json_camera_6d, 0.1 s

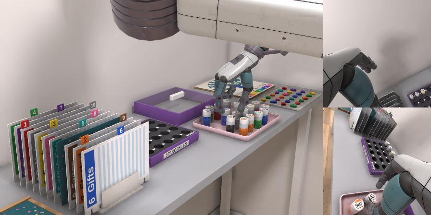R 208 0 1340, -1 94 34, -96 9 -26, 24, tips 22 27 153, 22 89 155, 9 54 93. L -92 -352 1009, 0 94 33, 82 19 -54, 119, tips 22 14 152, 30 -130 154, 6 -130 154. Camera 1325, 0 -94 -33
{"right": {"position": [0.208, 0.000, 1.340], "rotation": [0.279, 0.324, -0.904, -0.960, 0.088, -0.265], "gripper": 0.024, "thumb": [0.022, 0.027, 0.153], "index": [0.022, 0.089, 0.155], "middle": [0.009, 0.054, 0.093]}, "left": {"position": [-0.092, -0.352, 1.009], "rotation": [0.572, -0.268, 0.775, 0.820, 0.190, -0.539], "gripper": 0.119, "thumb": [0.022, 0.014, 0.152], "index": [0.030, -0.130, 0.154], "middle": [0.006, -0.130, 0.154]}}

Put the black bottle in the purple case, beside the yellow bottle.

{"right": {"position": [0.209, 0.007, 1.343], "rotation": [0.278, 0.324, -0.904, -0.960, 0.088, -0.264], "gripper": 0.021, "thumb": [0.022, 0.030, 0.153], "index": [0.022, 0.086, 0.155], "middle": [0.008, 0.054, 0.092]}, "left": {"position": [-0.091, -0.352, 1.009], "rotation": [0.572, -0.268, 0.775, 0.820, 0.191, -0.539], "gripper": 0.119, "thumb": [0.022, 0.014, 0.152], "index": [0.030, -0.130, 0.154], "middle": [0.006, -0.130, 0.154]}}
